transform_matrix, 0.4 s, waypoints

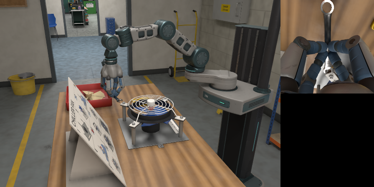R 657 -209 118, 0 0 -100, -67 74 0, 9, tips 0 -12 155, 15 0 155, 0 16 156, -11 0 157. Base. Camera 1180 839 597, -51 -77 -38, -83 55 -1
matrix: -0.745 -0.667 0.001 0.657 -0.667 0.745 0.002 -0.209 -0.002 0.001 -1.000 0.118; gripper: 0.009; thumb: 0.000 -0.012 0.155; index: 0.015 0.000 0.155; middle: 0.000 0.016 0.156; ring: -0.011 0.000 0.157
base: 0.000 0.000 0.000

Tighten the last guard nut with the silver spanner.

matrix: -0.810 -0.586 0.000 0.647 -0.586 0.810 -0.002 -0.200 0.001 -0.002 -1.000 0.118; gripper: 0.000; thumb: 0.000 0.000 0.148; index: -0.005 0.000 0.142; middle: 0.000 -0.007 0.142; ring: 0.014 0.000 0.140
